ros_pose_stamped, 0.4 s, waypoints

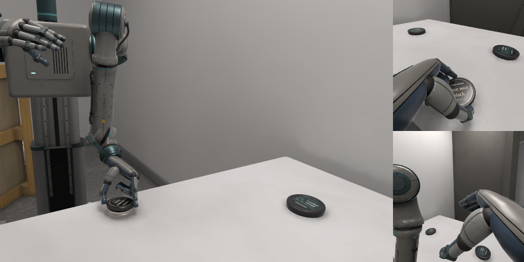R 420 16 428, -3 83 -56, 79 37 50, 93, tips 15 -10 122, 21 103 119, 4 105 123, -13 105 119, -28 101 98. L 475 159 33, 54 -33 -77, -49 -87 2, 42, tips 17 -8 122, 15 -96 121, 7 -33 76, -8 -29 69, -17 -31 61. Camera 1262 39 465, -88 38 -27, 39 92 5
right_pose: {position: {x: 0.4198, y: 0.0161, z: 0.4282}, orientation: {x: -0.380, y: -0.798, z: -0.415, w: 0.217}}
right_gripper: {position: 0.0931}
right_thumb: {thumb_x: 0.0148, thumb_y: -0.0097, thumb_z: 0.1220}
right_index: {index_x: 0.0213, index_y: 0.1034, index_z: 0.1191}
right_middle: {middle_x: 0.0039, middle_y: 0.1051, middle_z: 0.1229}
right_ring: {ring_x: -0.0126, ring_y: 0.1054, ring_z: 0.1195}
right_little: {little_x: -0.0283, little_y: 0.1015, little_z: 0.0984}
left_pose: {position: {x: 0.4754, y: 0.1593, z: 0.0331}, orientation: {x: 0.912, y: -0.236, z: 0.323, w: 0.096}}
left_gripper: {position: 0.0417}
left_thumb: {thumb_x: 0.0174, thumb_y: -0.0077, thumb_z: 0.1223}
left_index: {index_x: 0.0146, index_y: -0.0960, index_z: 0.1207}
left_middle: {middle_x: 0.0067, middle_y: -0.0327, middle_z: 0.0761}
left_ring: {ring_x: -0.0081, ring_y: -0.0290, ring_z: 0.0689}
left_little: {little_x: -0.0174, little_y: -0.0307, little_z: 0.0608}

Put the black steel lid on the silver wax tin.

right_pose: {position: {x: 0.4198, y: 0.0162, z: 0.4286}, orientation: {x: -0.380, y: -0.798, z: -0.415, w: 0.217}}
left_pose: {position: {x: 0.4768, y: 0.1584, z: 0.0292}, orientation: {x: 0.922, y: -0.239, z: 0.291, w: 0.087}}
left_gripper: {position: 0.0275}
left_thumb: {thumb_x: 0.0176, thumb_y: -0.0129, thumb_z: 0.1222}
left_index: {index_x: 0.0146, index_y: -0.0921, index_z: 0.1218}
left_middle: {middle_x: 0.0066, middle_y: -0.0326, middle_z: 0.0765}
left_ring: {ring_x: -0.0084, ring_y: -0.0286, ring_z: 0.0686}
left_little: {little_x: -0.0168, little_y: -0.0308, little_z: 0.0612}
